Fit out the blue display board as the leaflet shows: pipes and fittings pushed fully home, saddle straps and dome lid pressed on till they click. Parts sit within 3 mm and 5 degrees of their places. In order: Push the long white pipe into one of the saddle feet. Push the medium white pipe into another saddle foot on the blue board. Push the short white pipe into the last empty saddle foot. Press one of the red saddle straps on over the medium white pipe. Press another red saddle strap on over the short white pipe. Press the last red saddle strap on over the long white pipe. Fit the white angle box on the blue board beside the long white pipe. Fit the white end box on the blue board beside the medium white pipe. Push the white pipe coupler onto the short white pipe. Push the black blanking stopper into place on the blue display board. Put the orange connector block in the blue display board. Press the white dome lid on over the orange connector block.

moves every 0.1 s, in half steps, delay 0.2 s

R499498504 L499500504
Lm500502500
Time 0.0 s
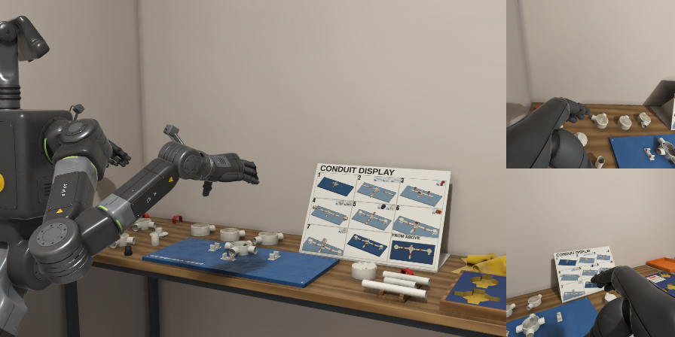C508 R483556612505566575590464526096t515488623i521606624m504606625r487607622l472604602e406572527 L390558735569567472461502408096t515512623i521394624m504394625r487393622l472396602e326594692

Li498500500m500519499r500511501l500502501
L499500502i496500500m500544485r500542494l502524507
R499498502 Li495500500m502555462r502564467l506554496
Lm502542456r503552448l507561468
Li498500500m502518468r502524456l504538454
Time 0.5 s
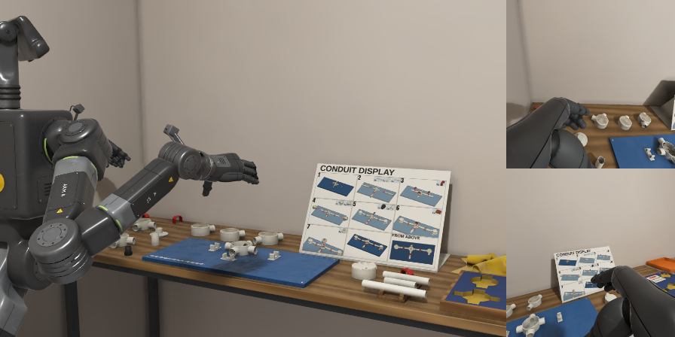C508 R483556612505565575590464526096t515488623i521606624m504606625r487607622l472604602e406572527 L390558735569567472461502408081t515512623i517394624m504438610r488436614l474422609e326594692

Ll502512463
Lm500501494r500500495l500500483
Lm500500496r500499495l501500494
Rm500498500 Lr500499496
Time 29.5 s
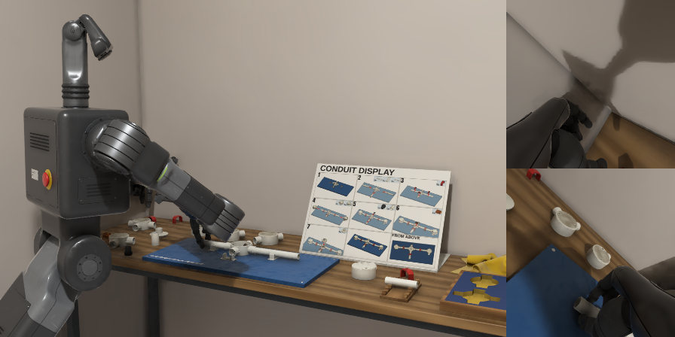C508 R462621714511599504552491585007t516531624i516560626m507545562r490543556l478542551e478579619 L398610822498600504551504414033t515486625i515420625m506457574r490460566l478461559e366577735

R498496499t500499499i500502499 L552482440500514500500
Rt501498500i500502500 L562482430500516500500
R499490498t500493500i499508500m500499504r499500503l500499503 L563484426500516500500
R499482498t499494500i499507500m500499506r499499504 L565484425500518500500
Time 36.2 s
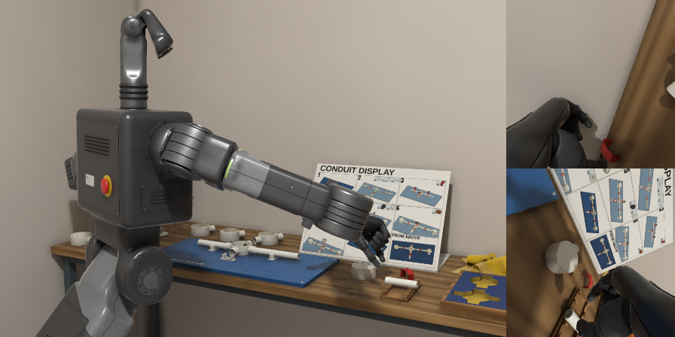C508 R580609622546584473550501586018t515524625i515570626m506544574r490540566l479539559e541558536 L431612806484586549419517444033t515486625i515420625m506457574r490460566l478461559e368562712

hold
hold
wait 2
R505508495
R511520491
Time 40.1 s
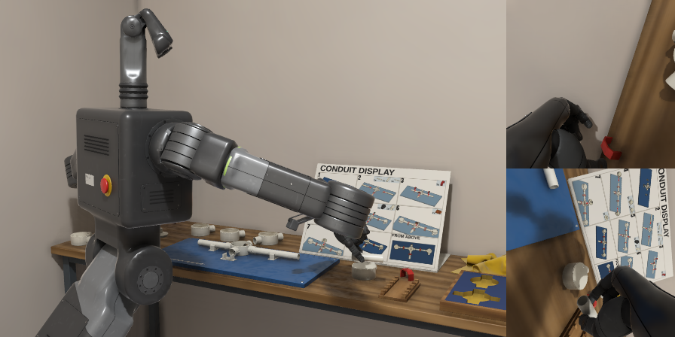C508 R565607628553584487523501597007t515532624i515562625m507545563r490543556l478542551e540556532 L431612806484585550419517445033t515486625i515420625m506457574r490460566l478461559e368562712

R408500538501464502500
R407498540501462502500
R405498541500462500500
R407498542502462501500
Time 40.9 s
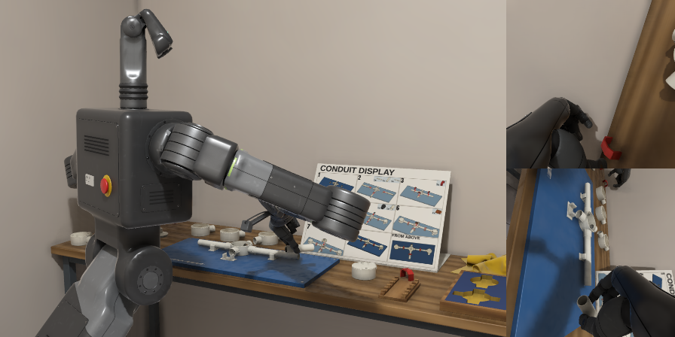C508 R521607650550584521463499593006t515532624i515562626m507545563r490543556l478542551e541561549 L431612806484585550419517445033t515486625i515420625m506457574r490460566l478461559e368562712

R409498541502462501500
R411500541499464502500t501509497i501490497
R409502541499464502500t501509498i501492498
R414504540502464501500
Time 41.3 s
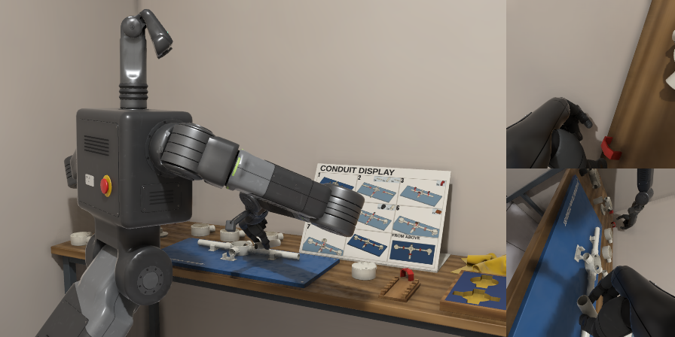C508 R500608660542584535438499578007t515532624i515562625m507545563r490543556l478542551e541562563 L431612806484585550419517445033t515486625i515420625m506457574r490460566l478461559e368562712

R419510535502466501500t502510497i502490497
R431516530502470501500t501512497i502487496
R448518523502478501500t501514496i502485495
R465518515499484502500t501516495i502483494
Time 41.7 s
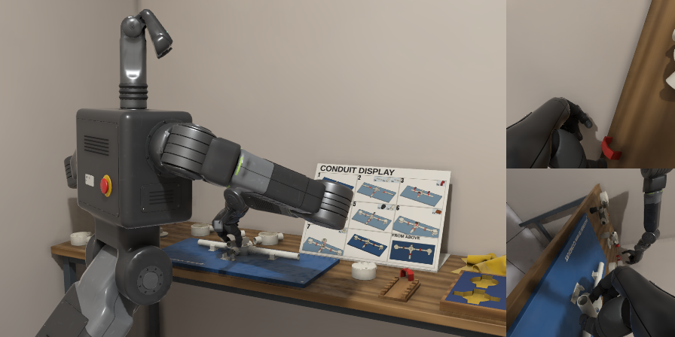C508 R481610669532584544420499559006t515533624i516562625m507545563r490543556l478542551e537563577 L431612806484585550419517445033t515486625i515420625m506457574r490460566l478461559e368562712

R481514507t501514495i502486495
R493510502t501508498i501492498
R499506498502500501500
hold
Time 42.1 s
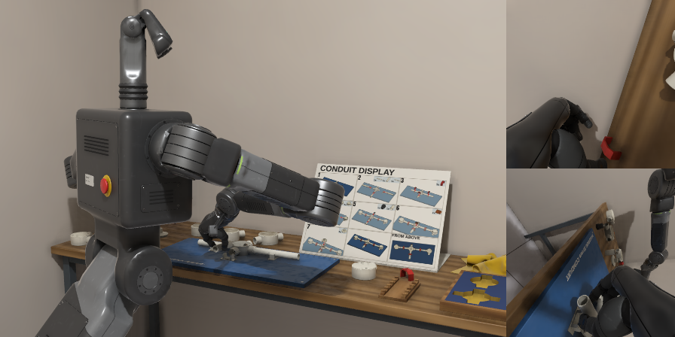C508 R474614672527584547414499551006t515533624i515562625m507545563r490543556l478542551e535564581 L431612806484585550419517445033t515486625i515420625m506457574r490460566l478461559e368562712

hold
hold
R502500499500498500500
R502504499501496498500
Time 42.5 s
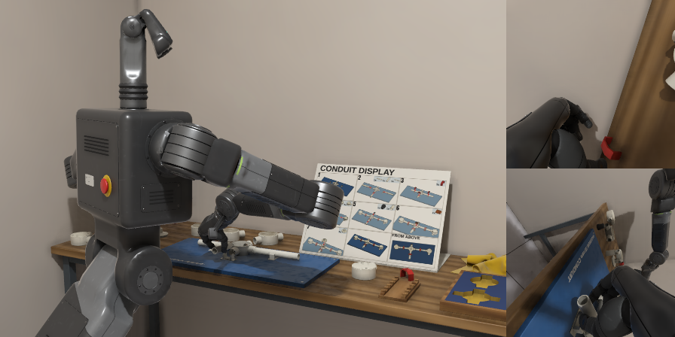C508 R474614672527584548414498551006t515532624i515562626m507545563r490543556l478542551e535564581 L431612806484585550419517445033t515486625i515420625m506457574r490460566l478461559e368562712

R505510497501494498500
R505514497501494498500
R507516498
R504518499500498500500e498496506
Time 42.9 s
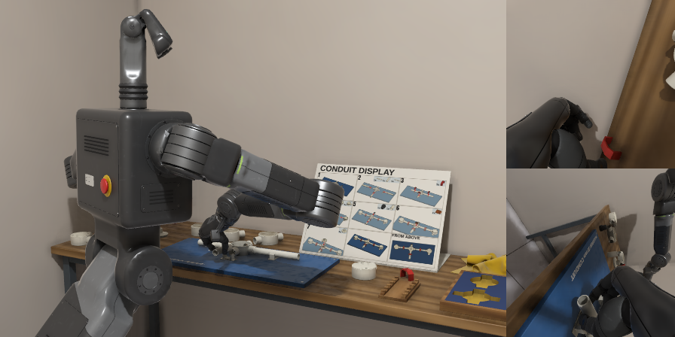C508 R475616672526584549412499548006t515532624i515562626m507545563r490543556l478542551e535564581 L431612806484585550419517445033t515486625i515420625m506457574r490460566l478461559e368562712

R502516501e498496508
R503512503e496502507
R503508505e496504507
R505502505e498498508
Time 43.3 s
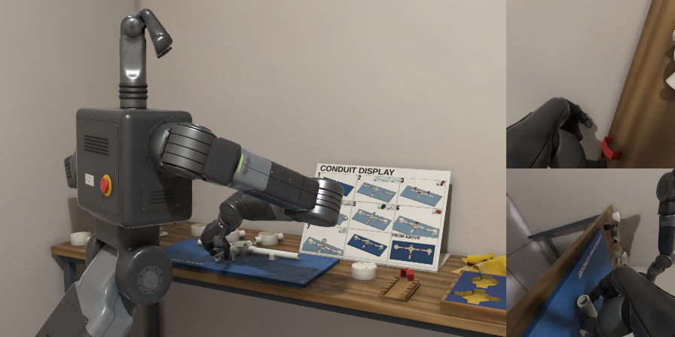C508 R476620673525584549412499547006t515532624i515562626m507545563r490543556l478542551e535563581 L431612806484585550419517445033t515486625i515420625m506457574r490460566l478461559e368562712

R506498508e499494510
R507496510e499494512
R509498513e499492512
R510498515e496492513
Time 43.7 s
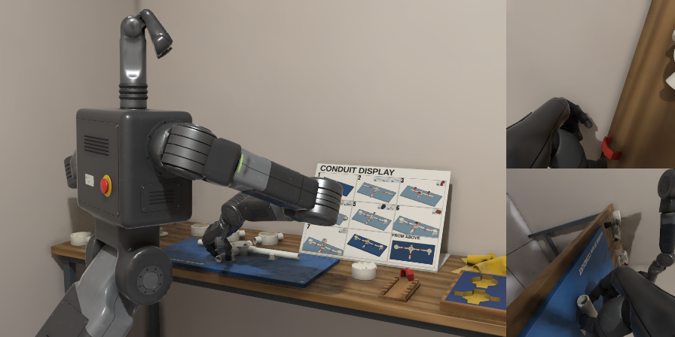C508 R477621675525584549412499547006t515532624i515562626m507545563r490543556l478542551e535563583 L431612806484585550419517445033t515486625i515420625m506457574r490460566l478461559e368562712

R509498513
R506498508
hold
Rt500510497i502490497
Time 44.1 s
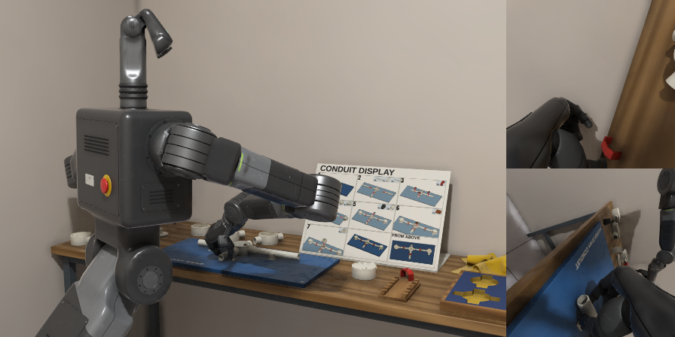C508 R478621678525584549412499547006t516532624i515562625m507545563r490543556l478542551e535561585 L431612806484585550419517445033t515486625i515420625m506457574r490460566l478461559e368562712

Rt500512496i502488496
Rt500514495i502486495
Rt499512496i501489496
R502498499t500504499i500496499 L499508504
R501496498t500499500i500501500 L497518510
Rt500498500i500502500 L496530515
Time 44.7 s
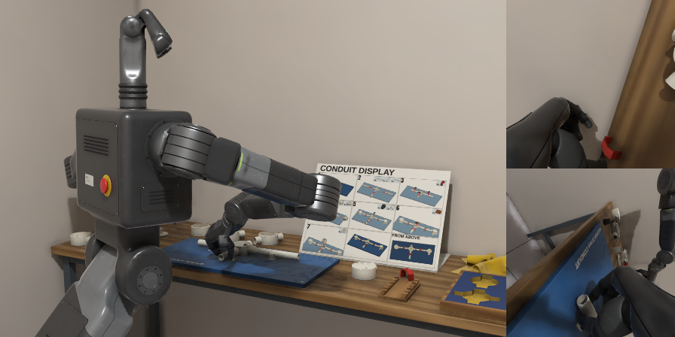C508 R478621678525584549412499547006t516532624i516562625m507545563r490543556l478542551e535561585 L431612806484585550419517445033t515486625i515420625m506457574r490460566l478461559e368562712

Rt500498500i500502500 L495534519
R499498498t500498500i500502500 L495534519
R499496496t499494500i500505500m500500502r500499501l500499501 L494526515502502501500
R501492496t499493500m500499506r500499502l501497503 L495518509
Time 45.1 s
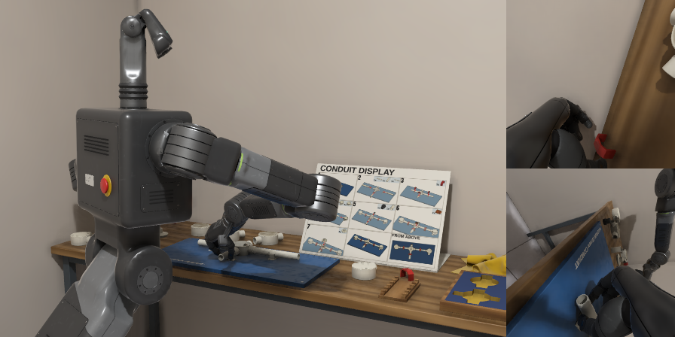C508 R478620678525584549412499547009t517530624i516564625m507545563r490543556l478542551e535561585 L430619810484586549419517444033t515486625i515420625m506457574r490460566l478461559e372565712

R501484498t499496500r500498506l500499504 L496510505t500496500i500503500
R501474498m500500506r500499504l500499503 Lt500490500i500508500
R503466497t499498500i499503500m499500506r500497504l500500506 Lt501495500i500506500
R515460492500502500500t499492500i499508500r500498503l501499504 Lt501493499i500506499m500500499
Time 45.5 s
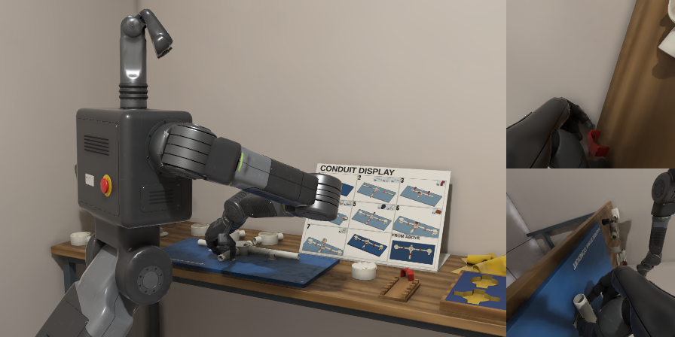C508 R478619678525584549412499547017t516524624i516569625m507544567r490541559l479540553e535560585 L429624813485585550418517445032t514486625i515421625m506457574r490460566l478461559e375567713

R530458488501506498500t500490500i500510500m500500502r500499503l501500504 L501498498t502487498i501512498m500500497r500500497l501500498
R549466481501510498500t500492500m500500501 Lt502480496i502518496
R565476475502512499500i500504500m500499501r500501502l500500501 Lt502480495i502518496m500500497r500500497l501500497
R579486471502514499500 Lt503479495i502519496m500500497r500500497
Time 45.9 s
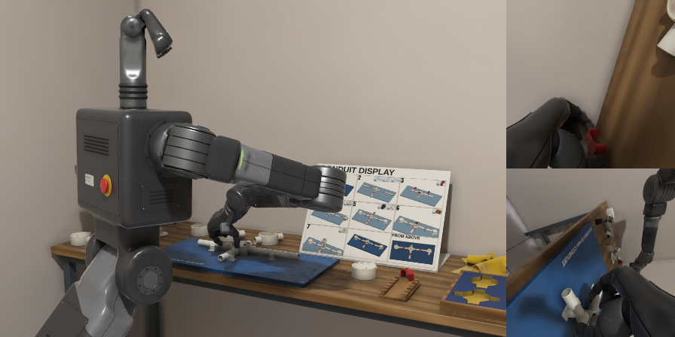C508 R482611676527583548413500549027t515518624i515576625m506544573r490539563l479539558e538555583 L429624813484585550418517445023t514479624i515427625m506457573r490460565l479461559e376567713

R589492465502516499500m500500501 Li502520495m500500497l501500498
R595496465502518499500r500500501 Lm500500497r500500497l500500498
R595498465502518499500 Lm500500497l500500498
R593500464502518499500 Lm500500497r500499497l500500498
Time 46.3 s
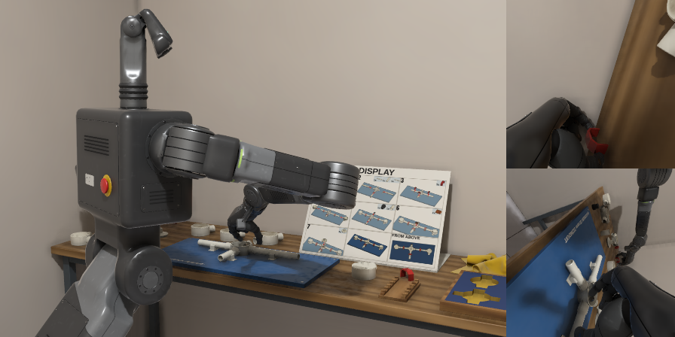C508 R499607670533582547418500558032t515514624i515580625m506543574r490540565l479539559e543551570 L429624813484585550418517445021t514478624i515427625m506457569r490460561l479461556e376567713

R593500464502518499500
R593498464502518499500 L501496498t502480495m500500497r500499498l500499498
R595498465502518499500 L501492498
R595500465502518499500 L499482498m500499498r500499498
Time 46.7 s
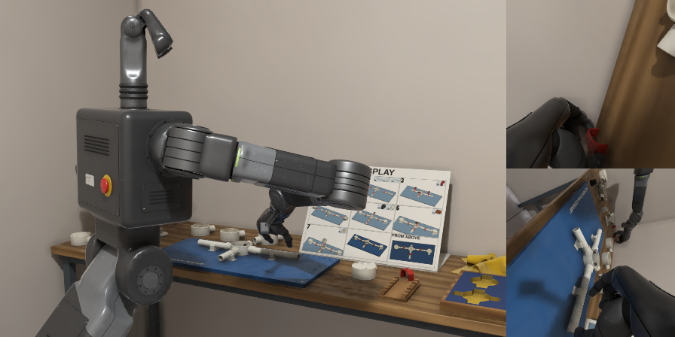C508 R520607663539581543427499569033t515514624i515580625m506544574r490540566l479539559e546549555 L429624813484585550418517445021t514478624i514427625m506457566r490459558l479460553e376567713

R593500464502518499500 L499470498
R593498464503518497500 L502460492m500499499l500499499
R596498463503518497500e500476471 L507452483500498500500t501480495r499499499
R593498464501518498500e500476477 L512452466
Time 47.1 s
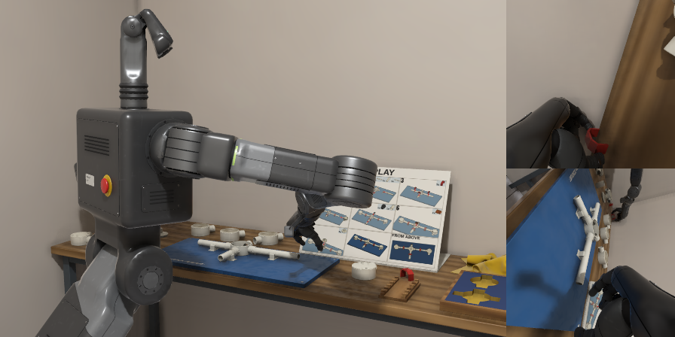C508 R544607654547580538439498579033t515514624i515580625m506544574r490540566l479539559e546544543 L429620813485585550418517445021t514478624i514427625m506456563r490458557l478459552e373564713

R597498465502518499500e500482479 L519452449500498500500
R595502465502518499500e500486485 L526462430500498500500
R595504465503518497500e500488492 L532472416500496500500
R591510466503518497500 L537482407
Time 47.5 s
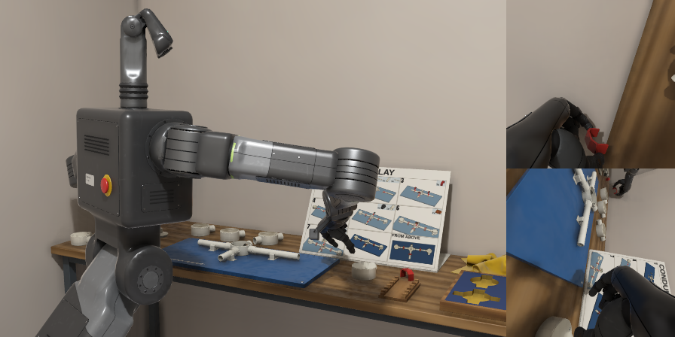C508 R562608647552579534448497586033t515514624i515580625m506544574r490540566l479539559e546540539 L432611806484585550419517444022t514478624i514427625m506455563r490458556l478459551e368561712

R587516466502518499500 L538492403500496500500
R575520471502516499500 L539496401
R560520478501512498500 L539498401498496501500
R542518483501508498500 L539500401498496501500
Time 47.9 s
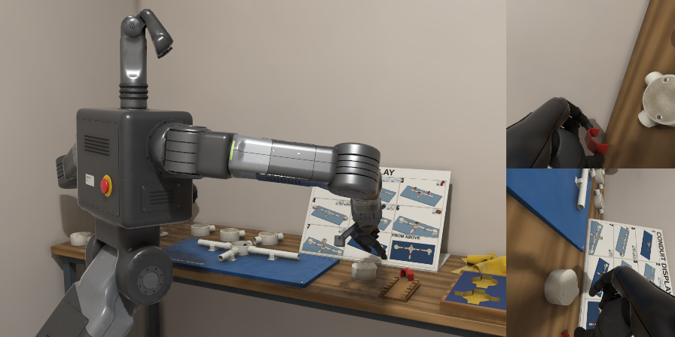C508 R582610640557578528461496592033t515514624i515580625m506544574r490540566l479539559e546538538 L439607787483585550420518442022t514478624i514427625m506455563r490458556l478459551e361563708

R526510491 L538500403500496500500
R512504495500502500500 L539500401500496500500
L539498399500496500500e527542487
L538498403499496502500
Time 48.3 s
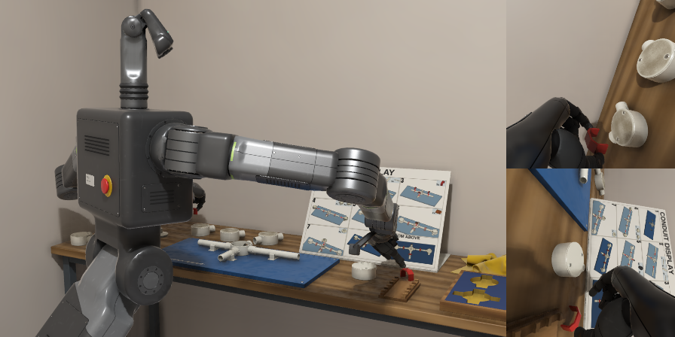C508 R592614636559577525466496594033t515514624i515580625m506544574r490540566l479539559e546542539 L447607766481585549422518440021t514478624i514427625m506455563r490458556l478459551e362570704

R499498498 L538498403498496501500
L540498403498496499500
L538500403500496500500
L538500405
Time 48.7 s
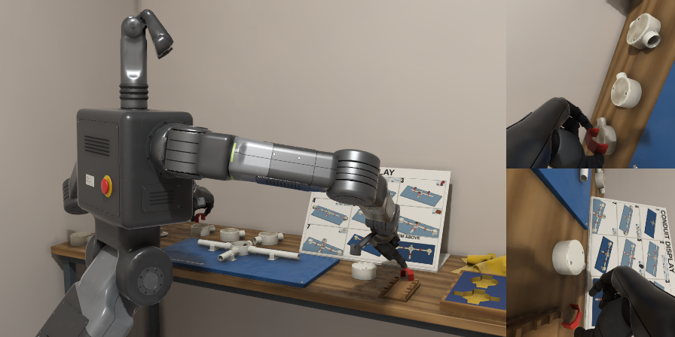C508 R593614636559577524467496594033t515514624i515580625m506544574r490540566l479539559e546542539 L457607741480585548424517437021t514478624i514427625m506455563r490458556l478459551e372584699

L538502405500496500500
L533508414
L530514425499498502500e548532470
L522518446499498502500e536522477
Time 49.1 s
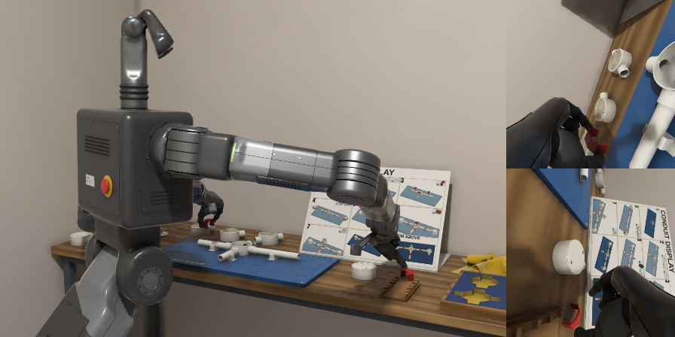C508 R593614636559577524467496594033t515514624i515580625m506544574r490540566l479539559e546542539 L465608720478585548426518435021t514478624i514427625m506455563r490458556l478459551e384595692

L512518464
L505514481
L502510494498500499500t500480495r500499500
hold
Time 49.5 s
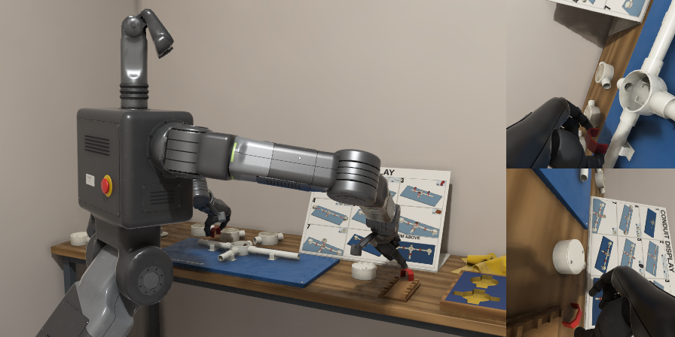C508 R593614636559577524467496594033t515514624i515580625m506544574r490540566l479539559e546542539 L469611710477585548426517434021t514478624i514427625m506455563r490458556l478459551e389598688

L498502499
hold
hold
hold
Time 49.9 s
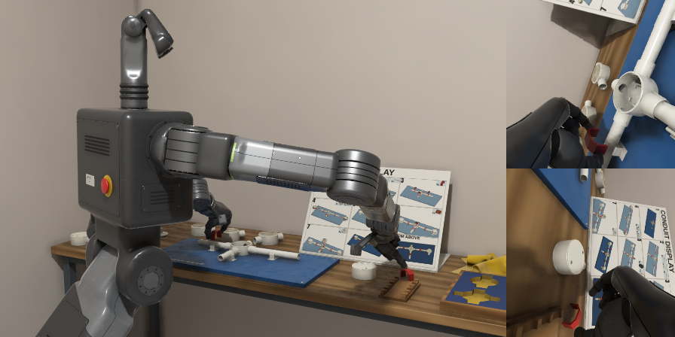C508 R593614636559577524467496594033t515514624i515580625m506544574r490540566l479539559e546542539 L470613709477585547426517434021t513478624i514427625m506455563r490457556l478459551e389599687

hold
R499498502 L498498501
R499498504 L497500503
hold
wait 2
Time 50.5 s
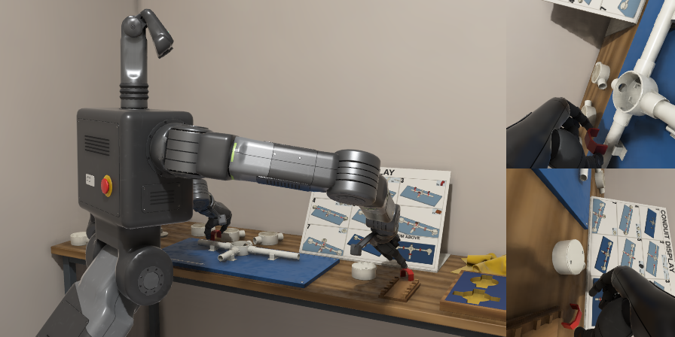C508 R593614636559577524467496594033t515514624i515580625m506544574r490540566l479539559e546542539 L470613709477585547426517434021t513478624i514427625m506455563r490457556l478459551e389599687

L498502499
L498506499500498500500
L496510499498496499500
L497512497
L496512499498498499500
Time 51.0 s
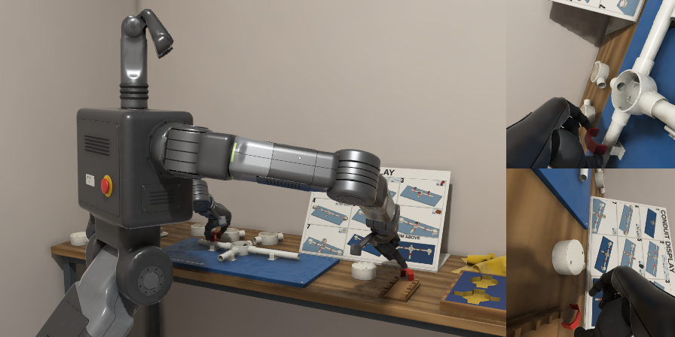C508 R593614636559577524467496594033t515514624i515580625m506544574r490540566l479539559e546542539 L469614709477585547427517434021t513478624i514427625m506455563r490457556l478459551e389599687

L496512499
L498512499
L500514500
R498498499 L498514499
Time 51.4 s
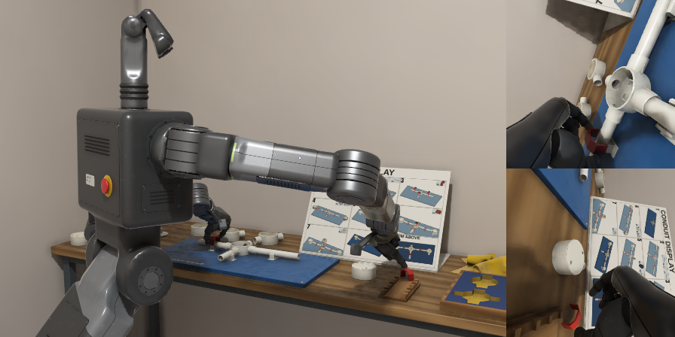C508 R593614636559577524467496594033t515514624i515580625m506544574r490540566l479539559e546542539 L469618709476586545428516432021t513478624i514427625m506455563r490457556l478459551e388600685

L498516499
L498514499t503480495
L498510499
hold
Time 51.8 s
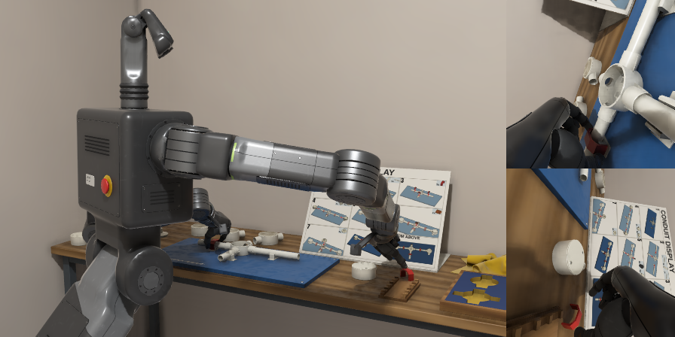C508 R593614636559577524467496594033t515514624i515580625m506544574r490540566l479539559e546542539 L469621709476586545428516432021t512477624i514427625m506455563r490457556l478459551e387600684

hold
R505506504 L498502499t503485497i503515497
R512516508 L498500499t501495499i501505499
R520528510 L499500502t500501500i500499500
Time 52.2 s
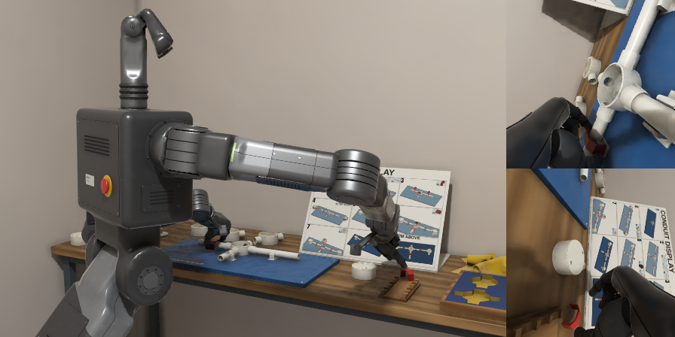C508 R593614636559577524467496594033t515514624i515580625m506544574r490540566l479539559e546542539 L469621709477586546428516432021t512477624i514427625m506455563r490457556l478459551e387600684

R526534512 L500498500t500502500
R524532509 Lt500502500i500499500
R519524507 L498496501t500502500i500498500
R513516506 L498492501t501506500i500495500m500500502r500501501l500501501
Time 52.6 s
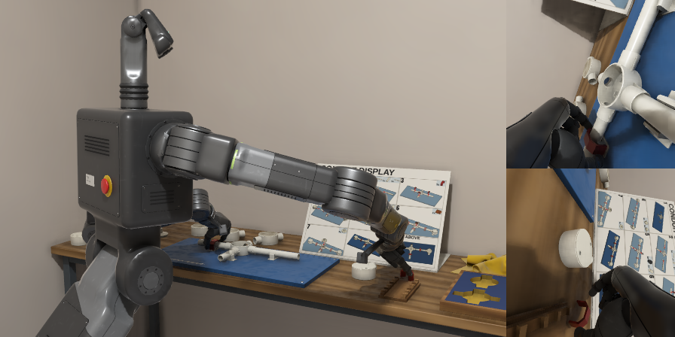C508 R598621638559577524467496594033t515514624i515580625m506544574r490540566l479539559e544550543 L469621709476586545428516432025t511480624i514425625m506455563r490457556l478459551e387600684

R507510504t500503500i500497500 L498484499t501504500i500497500m500501504r500501502l501502502
R504504501t500509500i500492500 L498472499t502505500i500497500m500500506r500502505l500501503
Rt500505500i500494500 L495462505499498498500t502502500m500500506r500501504
Rt500506499i500494499m500500499r500501499 L487458515499494496500t502502500i501499500m500500506l501501505
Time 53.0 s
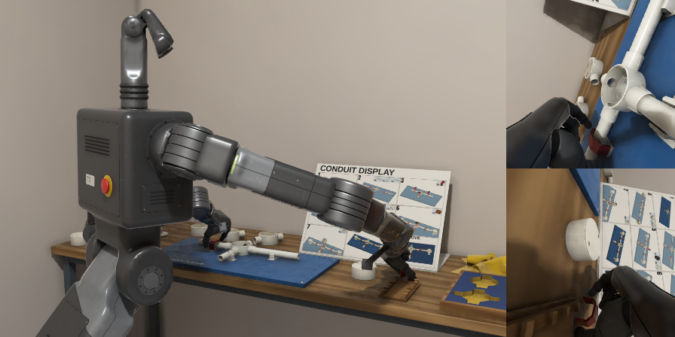C508 R601624639559577524467496594029t515517624i515577625m506544574r490540566l479539559e543557546 L469618709476586545428516432031t512484624i514421625m506456566r490458558l478460553e388600685

Rt501512498i501488498m500500497r500500498l500500498 L479458529498490491500m500501505r500502504e490486520
Rt502520496i502481496r500500497l501500497 L466466546496486486500l501501504
Ri502482496m500500497r500500497 L455476562495480482500t501500500m500500502r500501503
Rt501520495i502481495m500500497r500500497l501501497 L446484572495476480500r500500502
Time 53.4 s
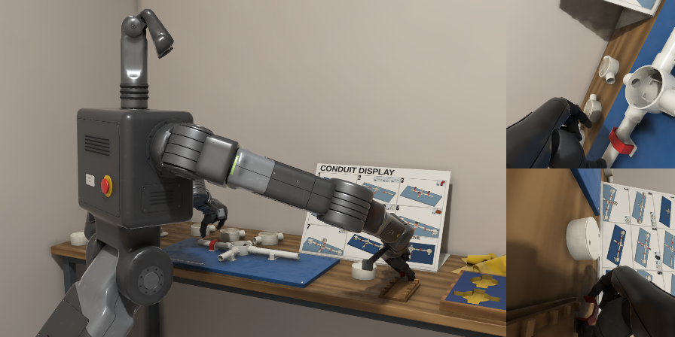C508 R601625639559577524467496594021t515522624i515571625m506544572r490540564l479539558e543557546 L465609715479588542434519427033t514486624i515420625m506457573r490460563l479461558e385597688

Rm500500497r500500497 L442490579494474477500l500500501
Rm500500497r500500497l500500498 L439494582495472476500r500499501
Rm500500497r500500497l500500498 L439496582495472476500e447478495
L439498582495472476500e456482494
